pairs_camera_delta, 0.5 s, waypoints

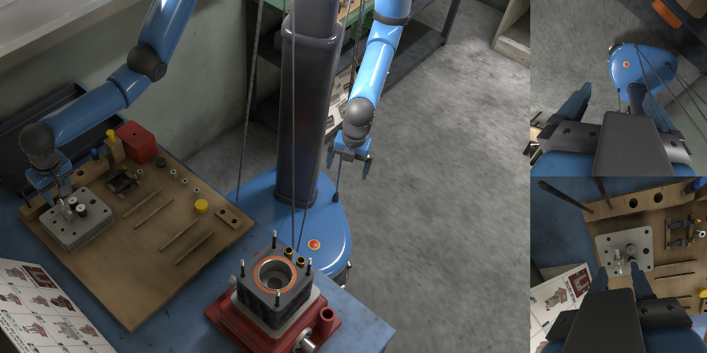R -520 43 1366, -12 54 83, 67 -57 47, 43. L 236 -24 1560, -2 63 78, -93 -29 21, 94. Base. Camera 2040, 2 -63 -78

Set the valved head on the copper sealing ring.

R: position x=+0 y=+40 z=+48 rotation rx=-0.1 ry=+0.1 rz=+0.4 | L: position x=+1 y=+0 z=+0 | base forward=+0 left=+0 turn_left=+0.0
